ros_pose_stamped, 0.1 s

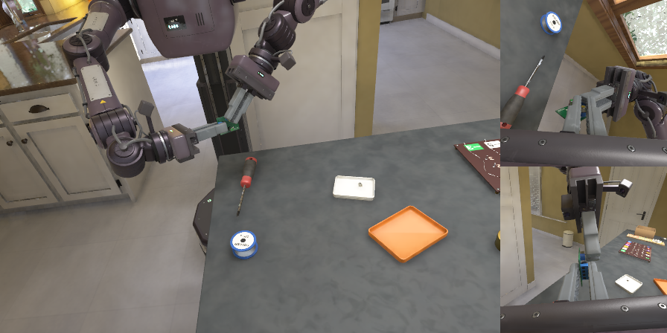R 543 129 185, -54 83 -9, 81 55 22, 12. L 534 162 204, 57 -55 -62, 23 -61 76, 7. Camera 1172 293 537, -79 -14 -59, -6 99 -16
right_pose: {position: {x: 0.5431, y: 0.1291, z: 0.1851}, orientation: {x: -0.278, y: -0.683, z: -0.385, w: 0.555}}
right_gripper: {position: 0.0122}
left_pose: {position: {x: 0.5342, y: 0.1616, z: 0.2040}, orientation: {x: 0.869, y: 0.230, z: 0.226, w: 0.375}}
left_gripper: {position: 0.0070}

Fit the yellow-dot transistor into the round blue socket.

right_pose: {position: {x: 0.5435, y: 0.1295, z: 0.1849}, orientation: {x: -0.279, y: -0.683, z: -0.385, w: 0.554}}
right_gripper: {position: 0.0000}
left_pose: {position: {x: 0.5336, y: 0.1612, z: 0.2040}, orientation: {x: 0.869, y: 0.230, z: 0.226, w: 0.375}}
left_gripper: {position: 0.0220}
